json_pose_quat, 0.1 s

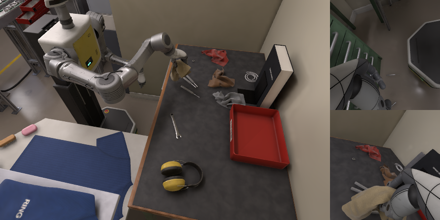R 670 10 1103, 0 0 -100, 81 59 0, 0, tips 19 50 132, 25 60 135, 6 58 134, -11 56 130. L 296 285 643, -27 37 -89, -52 72 45, 13, tips 16 -30 122, 18 -72 123, 7 -47 80, -11 -44 71. Base. Camera 788 -873 1820, -14 61 -78, 98 21 -1
{"right": {"position": [0.670, 0.010, 1.103], "rotation": [0.000, -0.453, -0.891, -0.001], "gripper": 0.000, "thumb": [0.019, 0.050, 0.132], "index": [0.025, 0.060, 0.135], "middle": [0.006, 0.058, 0.134], "ring": [-0.011, 0.056, 0.130]}, "left": {"position": [0.296, 0.285, 0.643], "rotation": [0.073, 0.300, -0.925, -0.222], "gripper": 0.013, "thumb": [0.016, -0.030, 0.122], "index": [0.018, -0.072, 0.123], "middle": [0.007, -0.047, 0.080], "ring": [-0.011, -0.044, 0.071]}, "base": [0.000, 0.000, 0.000]}

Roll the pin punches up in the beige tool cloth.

{"right": {"position": [0.670, 0.009, 1.103], "thumb": [0.020, 0.064, 0.126], "index": [0.023, 0.049, 0.131], "middle": [0.006, 0.054, 0.133]}, "left": {"position": [0.297, 0.285, 0.644], "index": [0.017, -0.072, 0.123], "ring": [-0.010, -0.044, 0.071]}}
